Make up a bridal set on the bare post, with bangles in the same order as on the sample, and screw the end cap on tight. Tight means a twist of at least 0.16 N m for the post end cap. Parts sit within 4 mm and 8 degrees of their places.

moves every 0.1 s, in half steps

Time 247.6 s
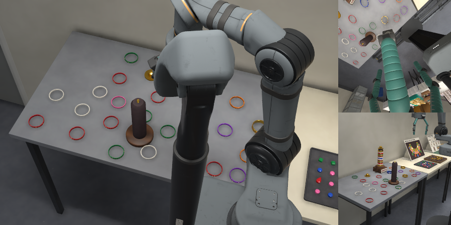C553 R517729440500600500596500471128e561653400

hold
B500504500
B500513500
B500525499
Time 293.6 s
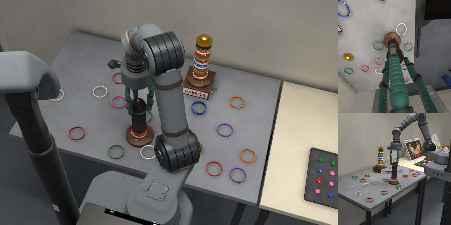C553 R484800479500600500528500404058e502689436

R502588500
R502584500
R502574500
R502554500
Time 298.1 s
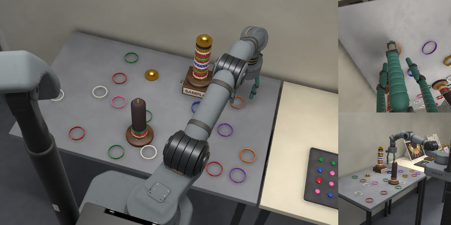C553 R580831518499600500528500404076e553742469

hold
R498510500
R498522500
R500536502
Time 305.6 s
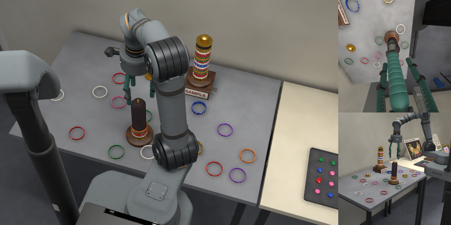C553 R484781479500600500539500408076e505685428

B500512500
B500524500
B499537500
B499548501
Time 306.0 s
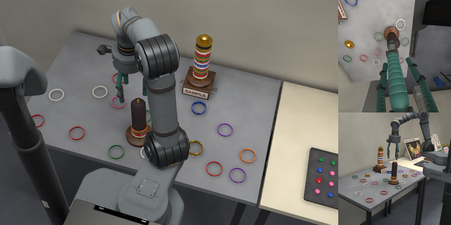C553 R476781481500600500539500408076e496685430

B500556501
B500561500
B500563500
B500563501
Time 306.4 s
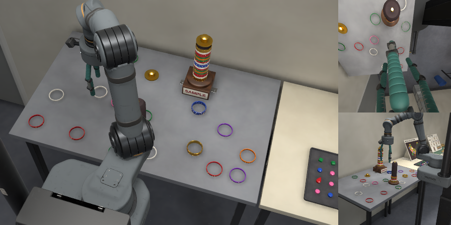C553 R451781489500600500539500408076e471685438

B500560501
B500555500
B500547500
B500536500
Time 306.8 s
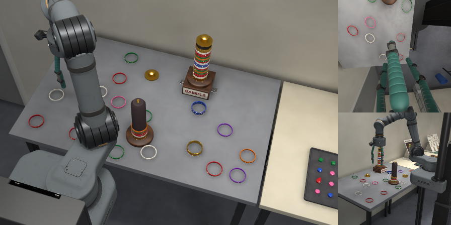C553 R429781495500600500539500408076e448685445

B500524500
B500512500
hold
hold
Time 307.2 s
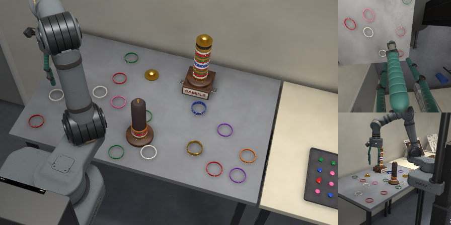C553 R421781498500600500539500408076e441685447

hold
hold
hold
hold
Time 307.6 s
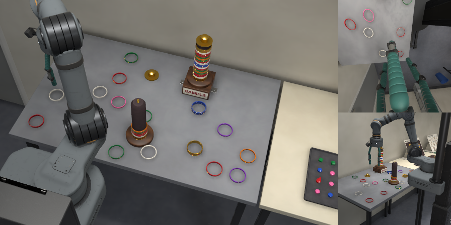C553 R421781498500600500539500408076e442685447

hold
R512510490
R525524477500498500500
R546542460500496500500
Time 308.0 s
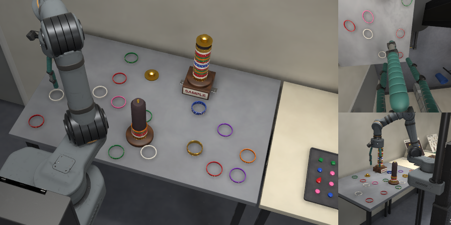C553 R423783496500600500540500408076e443685445

R562554448500496500500
R567560441500496500500
R565562440500494500500
R565562442500494500500
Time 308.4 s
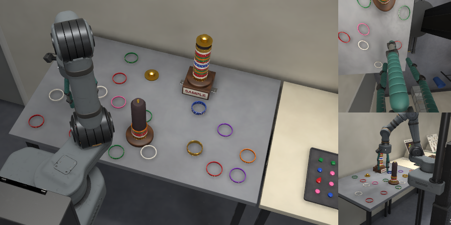C553 R437796484500600500543500410076e450684440

R564564444500494500500e537506497
R564566444e540512506
R564568444500496500500e539518510
R560570446500494500500e537528513
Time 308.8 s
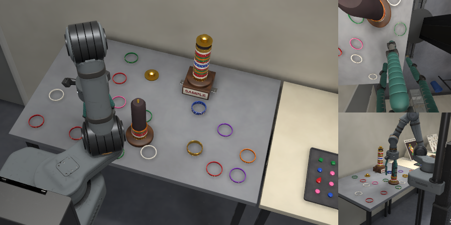C553 R451811472500600500546500411076e458687441

R556572449500494500500e531534521
R551572457500496502500e531540525
R541568463500496502500e527546524
R525554477
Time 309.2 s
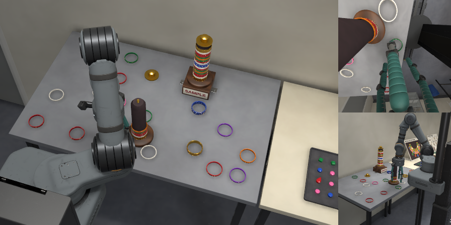C553 R462827462500600500550500413076e464695447

R512536490
R502516498
hold
hold
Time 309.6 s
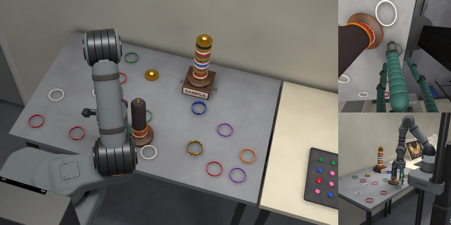C553 R463831461500600500550500414076e465699449

hold
hold
R500510498
R501522496
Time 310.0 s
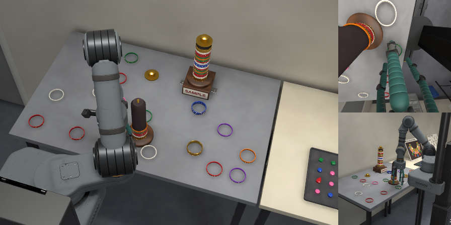C553 R463833460500600500550500414076e465700449

R501534496
R500540498500500498500
R500534500
R499522504500500500479
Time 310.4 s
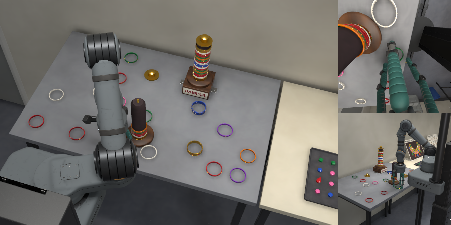C553 R463840460501600500550499413076e463707454

R500510500
R501504496
R500502500e506506475
Re505504477
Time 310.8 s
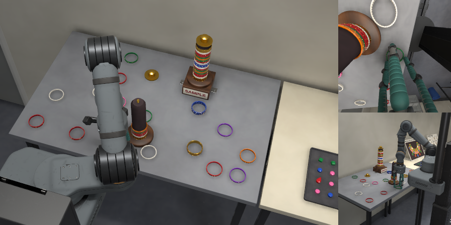C553 R463841460500600500550500413058e464709453

Re505504478
Re505504478
R500502500500500500496
Re505504480
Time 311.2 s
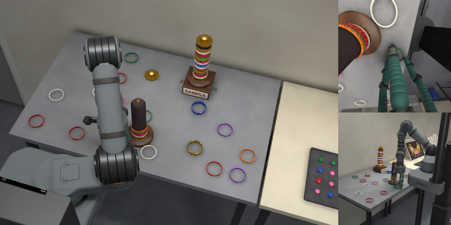C553 R463841460500600500550500414058e464709453

Re503504480
Re503504482
Re503504480
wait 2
R500480500
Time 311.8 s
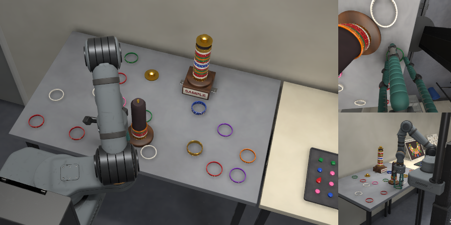C553 R463841460500600500550500414058e464709453

R502460500
R500452500
R498454500500500500500
R500454500
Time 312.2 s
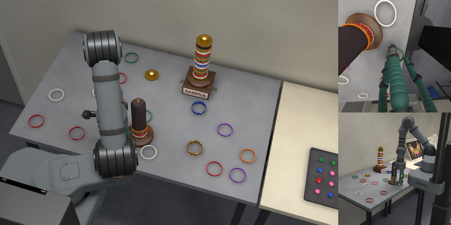C553 R463832460500600501550501414058e465700449

R502454498
R504442499e511460439
R506416503e520456402
R509396507e524458386
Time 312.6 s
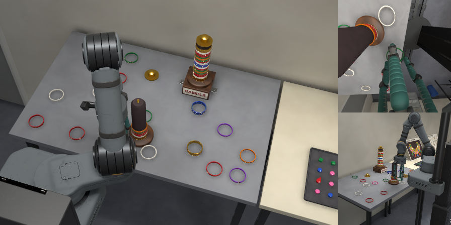C553 R464818461500600501550500414058e467691435

R513390510e519462406
R520394517e517472426
R526398528e514484445
R538402534
